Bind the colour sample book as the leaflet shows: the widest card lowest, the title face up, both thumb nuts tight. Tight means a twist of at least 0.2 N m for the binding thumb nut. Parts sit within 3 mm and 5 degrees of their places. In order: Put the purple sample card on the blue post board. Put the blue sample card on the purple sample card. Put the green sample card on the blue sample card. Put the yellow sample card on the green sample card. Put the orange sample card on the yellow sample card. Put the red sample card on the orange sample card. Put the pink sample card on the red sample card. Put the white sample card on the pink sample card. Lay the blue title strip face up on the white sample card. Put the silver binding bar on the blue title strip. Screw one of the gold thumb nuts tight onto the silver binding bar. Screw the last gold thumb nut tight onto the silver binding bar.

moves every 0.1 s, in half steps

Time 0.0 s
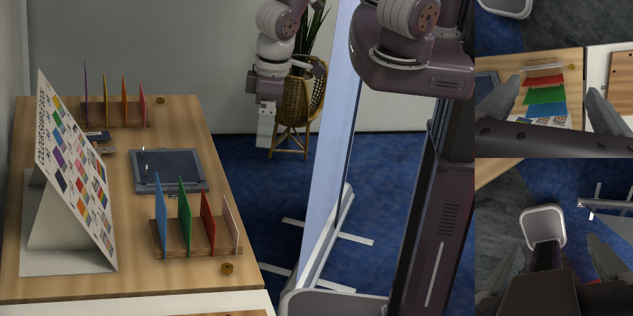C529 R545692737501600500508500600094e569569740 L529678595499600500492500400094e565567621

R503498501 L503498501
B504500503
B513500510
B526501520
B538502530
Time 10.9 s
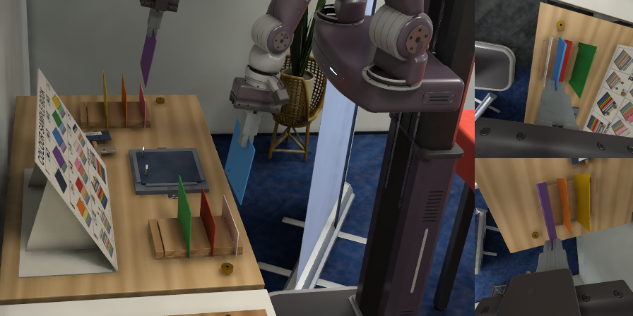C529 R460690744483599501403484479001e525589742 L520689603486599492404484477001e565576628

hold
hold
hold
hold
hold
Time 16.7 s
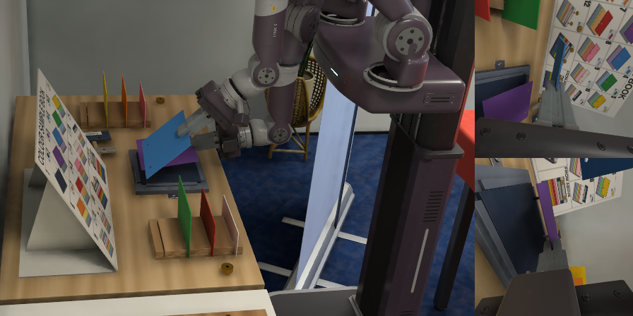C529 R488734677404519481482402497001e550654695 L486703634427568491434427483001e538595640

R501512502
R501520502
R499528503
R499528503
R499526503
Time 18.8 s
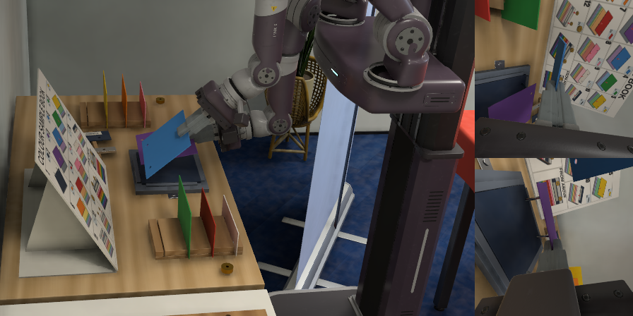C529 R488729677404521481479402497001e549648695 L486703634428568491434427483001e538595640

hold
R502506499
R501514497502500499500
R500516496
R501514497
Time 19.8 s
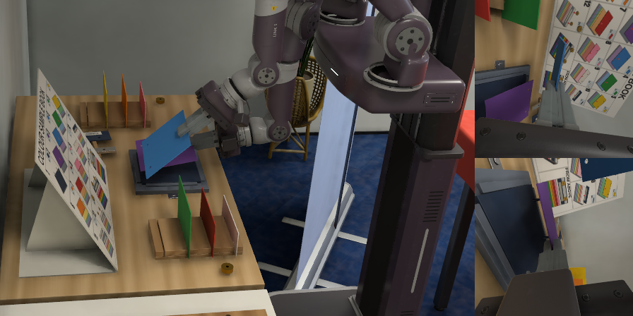C529 R488733676404521481479402496001e549652694 L486703634428568491434427483001e538595640

R508504503
R506504504
R504506505
R501506502
R498506501
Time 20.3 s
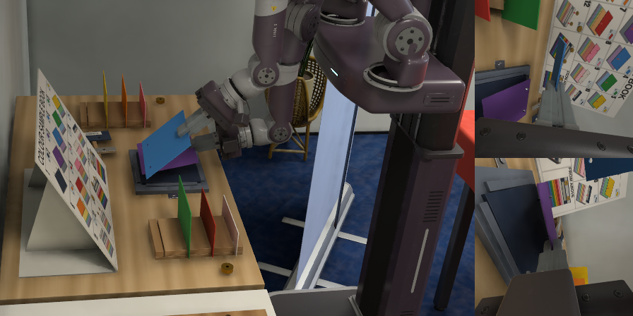C529 R489735676404522481478402496001e550653694 L486703634428568491434427483001e538595640

R498512501
R499520503
R501522502
R501520502
hold
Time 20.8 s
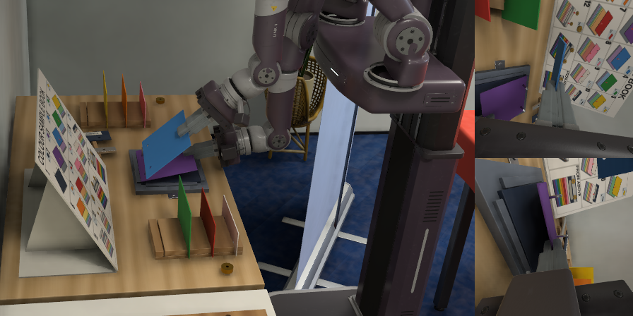C529 R489740676404522481478402496001e549658694 L486703634427568491434427483001e538595640

R501502502
hold
hold
R501500502499502498514
R501500502499500498512
R500498500500500500500
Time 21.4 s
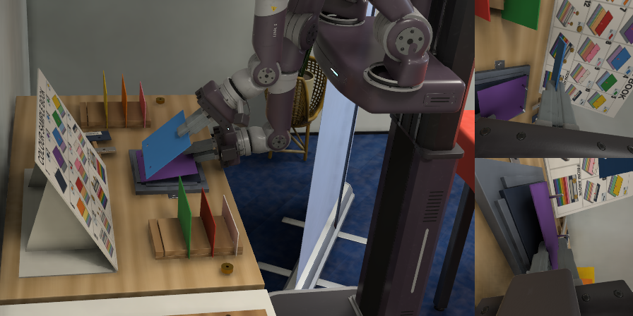C529 R488740676404523481478403496013e549659694 L486703634428568491434427483001e538595640

hold
R503498503
R515498504
R525496507e510492487
R533482510499500498500
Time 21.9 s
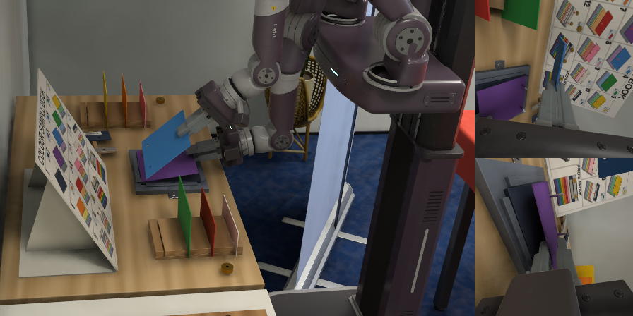C529 R491740677404523481478403496013e551658693 L486703634428568491434427483001e538595640

R531464515501500497500
R509448525500500491500
R481436537501498482500 Le506502499
R458434549502496475500 L501500506
R445438559502498471500 L500504511497500503500
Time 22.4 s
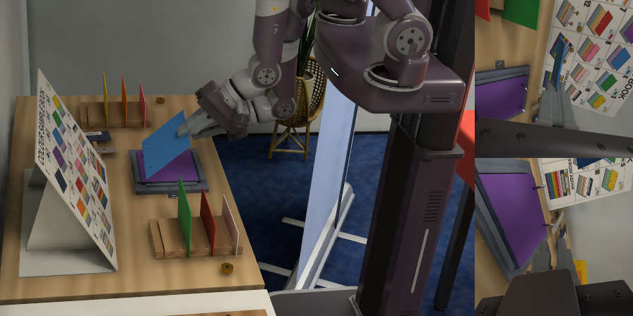C529 R490726684409535479465407494013e545636698 L486703634428568491434427483001e539595641

R439438564503498468500 L500514524496500511500
R438438562503496468500 L501528541495498518500
R442438563504496470500 L501542561492498526500
R446440561504496470500 L500550574490498531500
R456452550504498474500 L502554578488496533500
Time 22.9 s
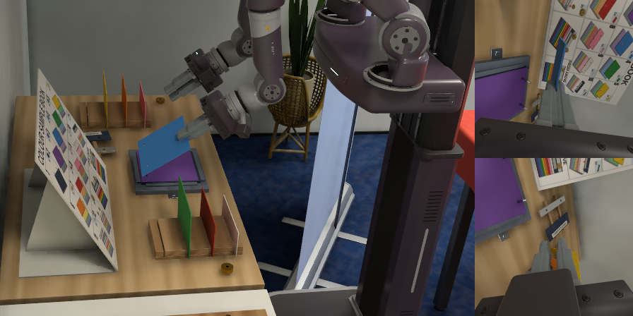C529 R474710701424561478439421490013e535607721 L485712647416553486448415487001e531613656

R468464536503498481500 L504556579487496534500
R482478519502500490500 L504554579487498534500
R494490507 L504550573490498533500
L506542559492500527500
R502498499500500500500 L506530543493500518500
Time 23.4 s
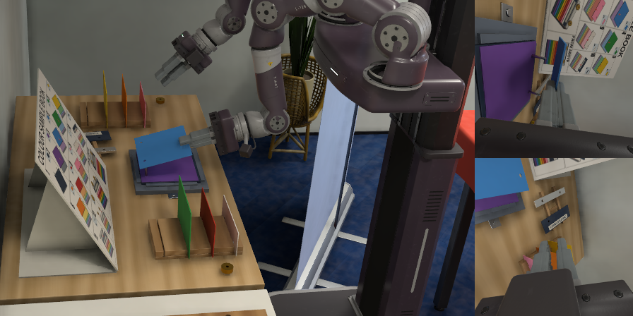C529 R470705706430568478433427488013e535601726 L485726667405525480476403495001e536644682

L505516522498500510500
hold
L502498499500500500500
hold
hold
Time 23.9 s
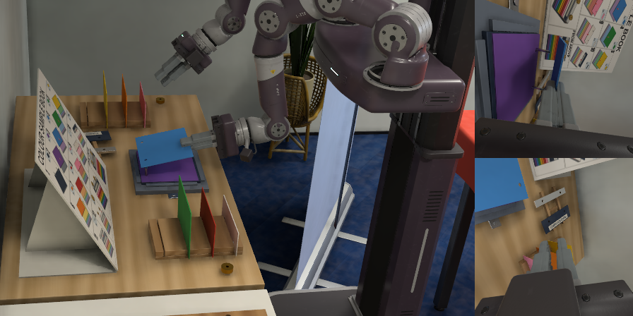C529 R470705706430568478432427488013e535601726 L486729670404521479480402496001e538649685

hold
hold
hold
R503496497
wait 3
L504504500501500502500
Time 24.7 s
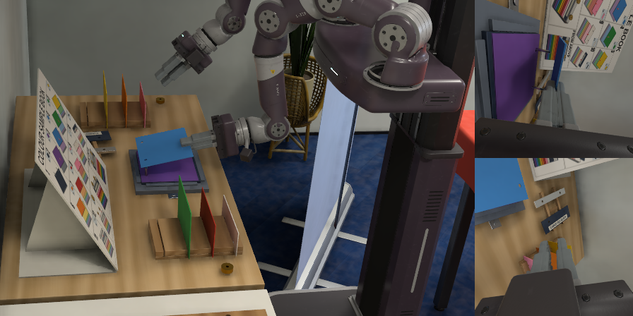C529 R470705706430568478432427488013e535601726 L486729670404521479480402496001e537649685

L505510502
L505512502501502502500
L504510500
L504508500
L504504500
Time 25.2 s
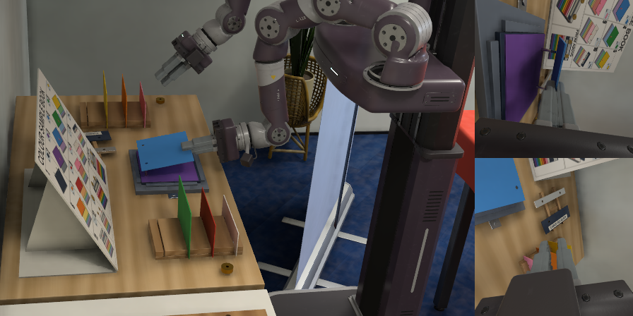C529 R470705706430568478432427488013e535601726 L487732671404520480481402496001e538653685

L504500500
L507500501
L507500501
L509500500500500500500
L509502500
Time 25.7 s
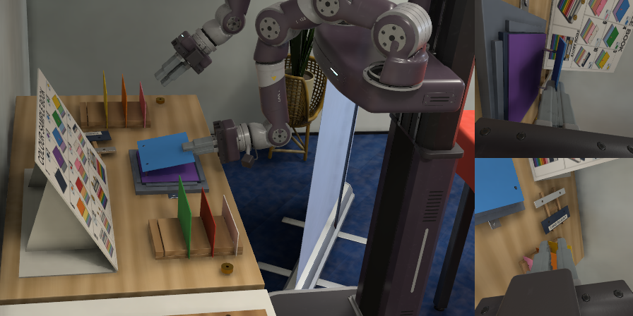C529 R470705705430568478432427488013e535601726 L487732671404519480481402496001e539653686

L507504501
L504504500
L504506500
L504514498
L502520499
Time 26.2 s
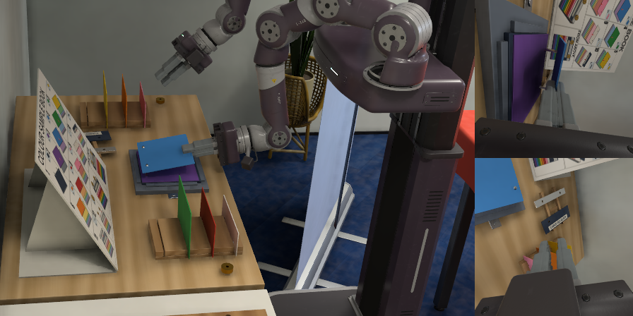C529 R470705706430568478432427488013e535601726 L487734671404519480482402496001e539655685

L502522499
L502518499
L502510499
hold
hold
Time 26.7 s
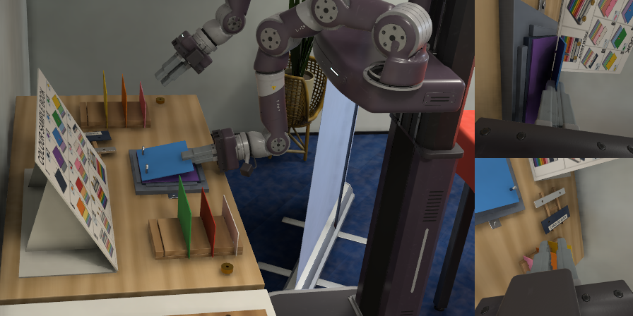C529 R470705706430568478432427488013e535601726 L487738671404519480481402496001e540659685

hold
R497502512504500494522 L504498498500500500514
R491508528509502485537 L504498500500500500512
R482512543512504477500 L514498502
R478516554516504471500 L526494504
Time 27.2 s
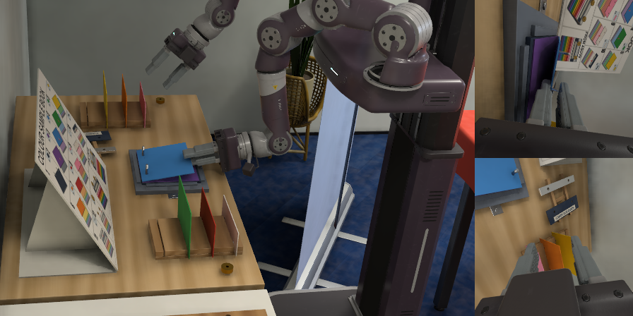C529 R466707713440578484423438485050e532600728 L489738671404520480481402496013e540659686

R476518559517504469500 L532482503
R477514558515504469500 L534470503502500499500
R483510547511504475500 L524466494503500497500
R487504534507502482500 L511468484502500495500
R489504529504502485500 L502470479501500493500
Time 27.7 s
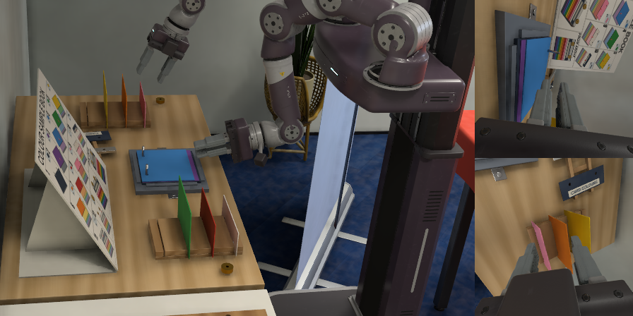C529 R461711725458591494411458482050e524601733 L495731670405523481478403495013e541651688

R490504531504502485500 L501470478503500492500
R489508535505500482500 L498464470504500489500
R486514543506500473500 L490452448506502480500
R479514553505500467500 L486444428509502470500
R477514556505500467500 L484440420512502467500
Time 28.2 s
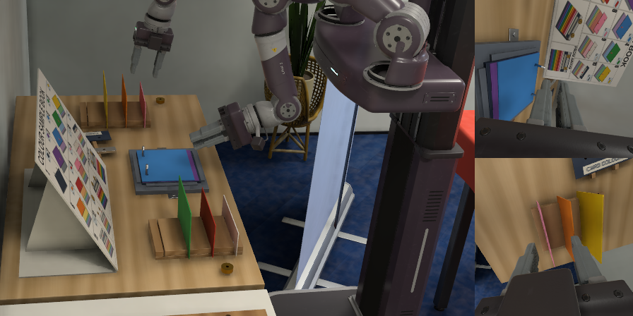C529 R456715738483599498403483480050e516607738 L492718656411543484458410490013e533630673

R481512552504500470500 L486440419512502468500
R488508542502500475500 L488440418512502467500
R492504527502500484500 L491444421510502467522
R499500512501500493500 L501456423507502466500
L514474428502500464533
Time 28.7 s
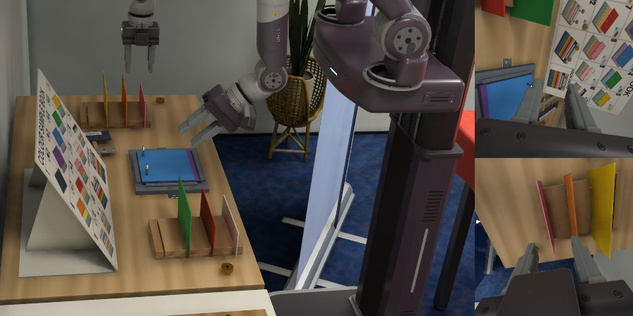C529 R453717746500600500402500480050e509617743 L490705635429569490432428484048e538599643

L526492434499498463500
L535506441498496461500
L538512442498496461500
L540514443499496463500
L540514443501498462500
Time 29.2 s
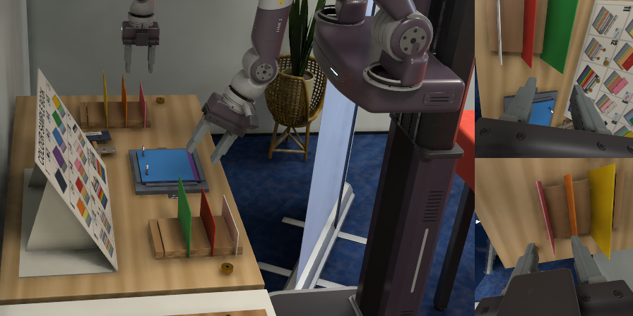C529 R453717746500600500402500480050e509617743 L500708619457589488412455482051e544590632

L539514446504498463500
L533510455506498469500
R503498501 L530508458504498474500
L531508456506498473500
L536508452511498471500
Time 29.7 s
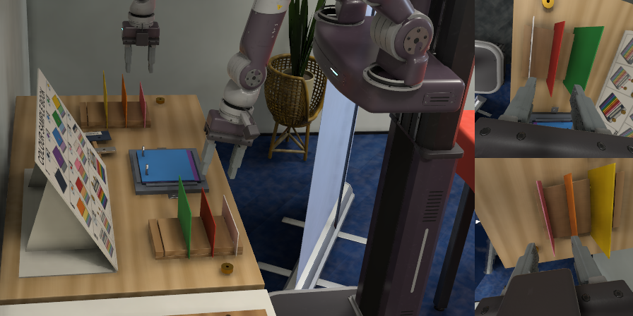C529 R453717746500600500402500480050e509617743 L509711607484598493404483479051e544590623

R502498499 L536508453512498473500
L531506462509498476500
L521504473505498482500
L510502489503500492500
hold
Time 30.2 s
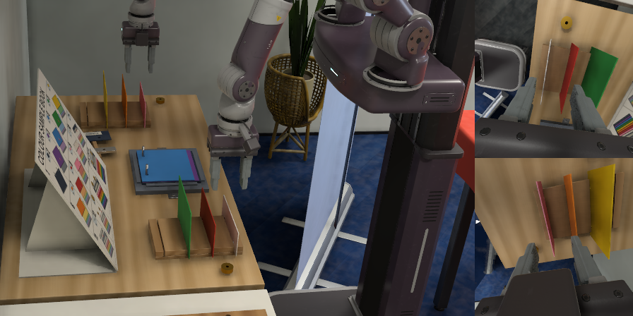C529 R453717745500600500402500480050e509617743 L514712599500600500402500478051e544594616

hold
hold
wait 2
L501500502
hold
hold
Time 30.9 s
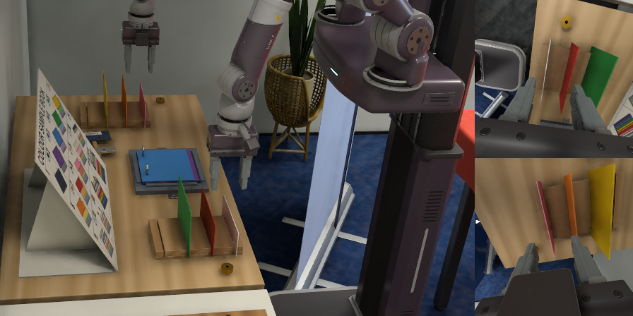C529 R453717745500600500402500480050e509617743 L514712599499600500402499478051e544594616

hold
B507500500
B519499501
B531498502
B536498502
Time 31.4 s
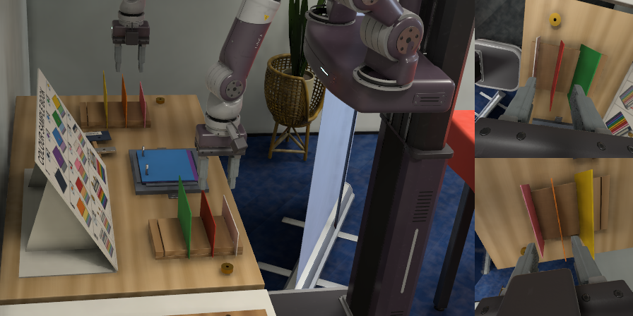C529 R444716743500600500402500480050e501618742 L505712598499600500403499478051e536594614

B533498502
B522498501
hold
hold
hold
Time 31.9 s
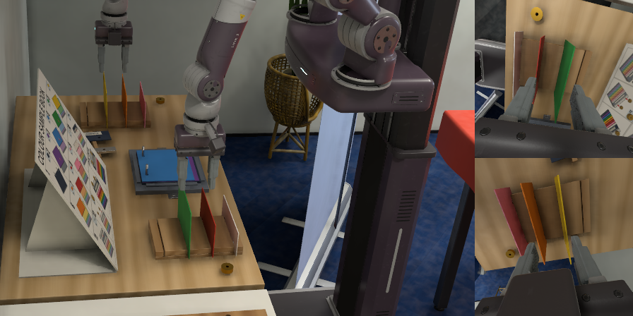C529 R437716742500600500402500480050e492616740 L498712597499600500403499477051e528594613

hold
hold
hold
hold
hold
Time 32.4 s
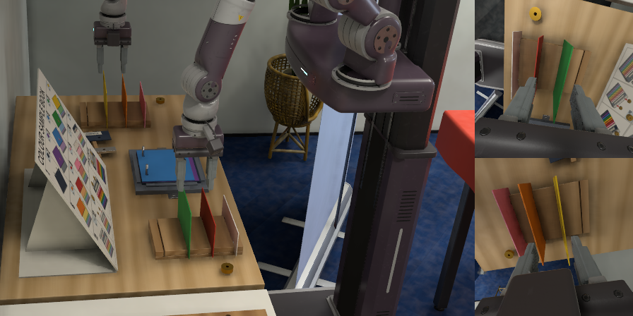C529 R435717742500600500402500479050e492617740 L497713596500600500403500477051e527594613

hold
hold
R490514493500500500487 L488514503500500500486
R481530487500500500478 L478530505499500498478
R482540488 L480540504
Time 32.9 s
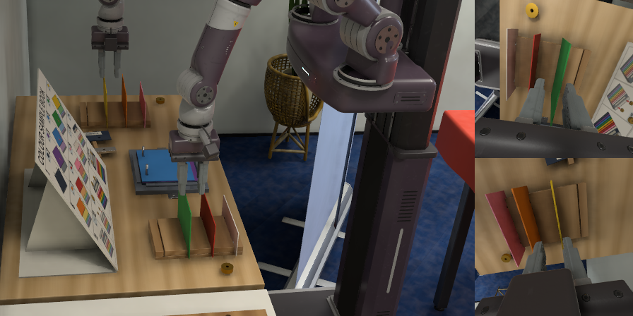C529 R433721740500600500402500479028e490622740 L494717597501600500403500477029e525598613

R487544490 L485544505
R494534496 L495534502
R502522499500500500500 L500522500
R503510501 L503510501
R502502499 L503502501
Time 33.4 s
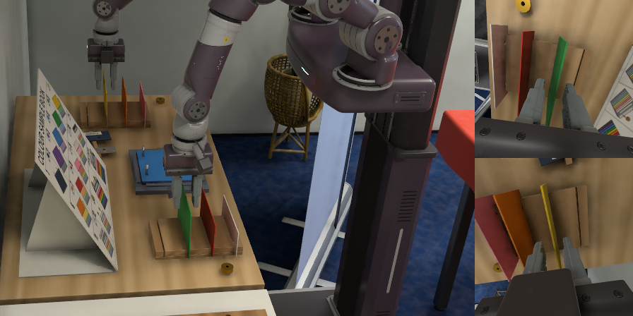C529 R432729740501600500402501480028e488630739 L493724597500600500403500477029e521605612

hold
R502498499500500500472 L502498499500500500472
R503498501
hold
hold
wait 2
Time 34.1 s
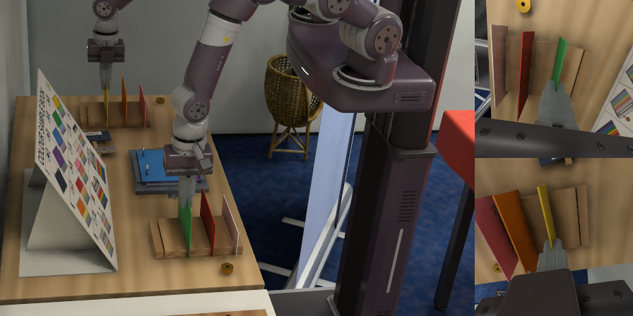C529 R432729739501600500402501480001e488630739 L493724597500600500403500477001e521605612

R503484501 L503486501
R504468500499500503500 L503472501501498502500
R509448500499500507500 L505454502498498505500
R511428500500500511500 L508436503495500509500
R512412501500500515500 L511422506493500514500
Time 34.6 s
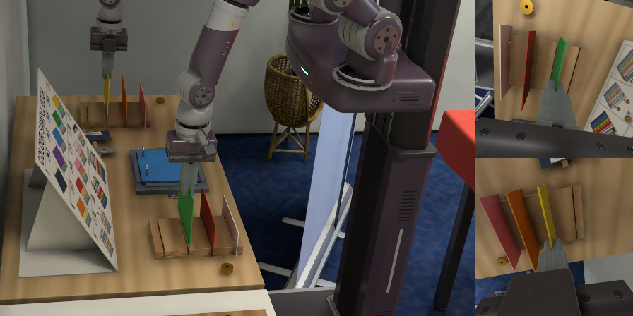C529 R432721739497600500402497480001e491619739 L493717598498600499403497477001e525596614

R513408501502500519500 L514418507492500517500
R513422501501500517500 L514432507493500514500
R511442500500500511500 L509450505493500510500
R504468500500500504500 L503474501498500505500
L500492500
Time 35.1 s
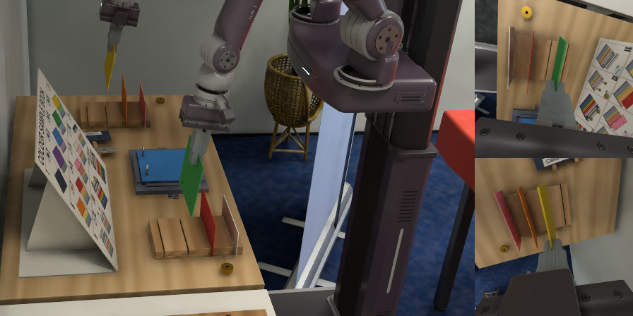C529 R435701740482598500404483480001e500601739 L496699599485599492404484477001e535582620

hold
hold
B499500500
B490500499
B476501498
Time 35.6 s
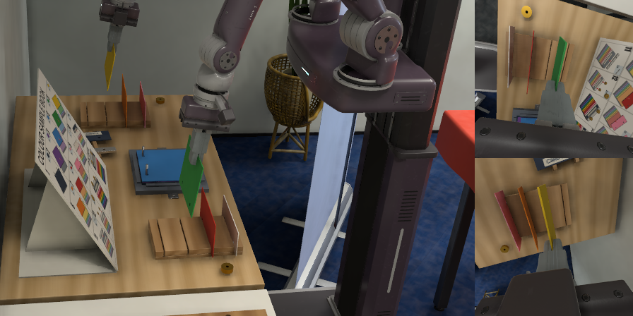C529 R436701740483599500403484480001e502601739 L496700599486599493404484477001e537582620

B466501498
B466501498
B475500498
hold
L484506498499500498500
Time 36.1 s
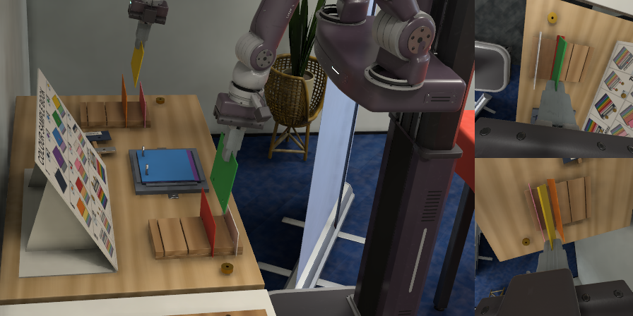C529 R453699744482598500404482480001e516601742 L513698603484598493404483478001e550583623

hold
hold
hold
hold
hold
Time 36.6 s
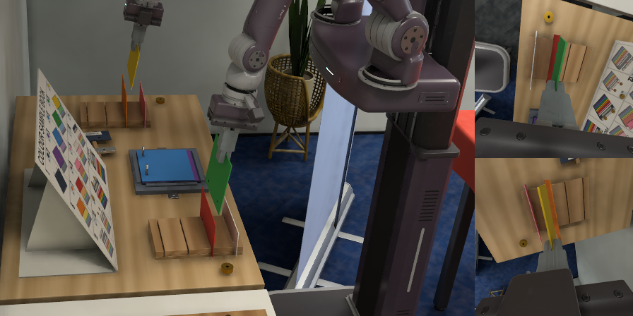C529 R451700744483598500403483480001e516601742 L510699603485599492404483478001e550582623

hold
hold
hold
R514498487499500507500 L499500512497500508500
R525498472498500516500 L492506526494500516500
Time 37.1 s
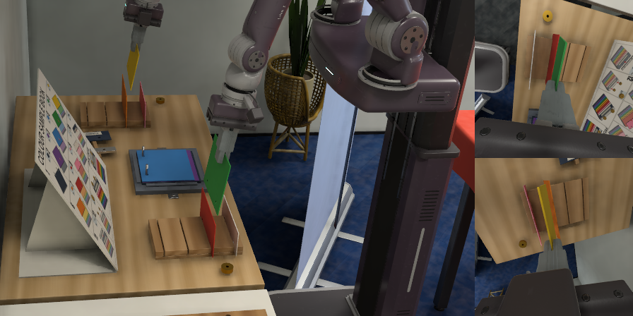C529 R451701742481598500404481480001e516600742 L509700604483598491404481478001e549582624

R531500456498502525500 L486510537493502523500
R537504445494502531500 L476514545491502530500
R542504436490500533500 L473516553493502534500
R544504435490498533500 L473516558495502537500
R545502434488498533500 L473514558497504538500
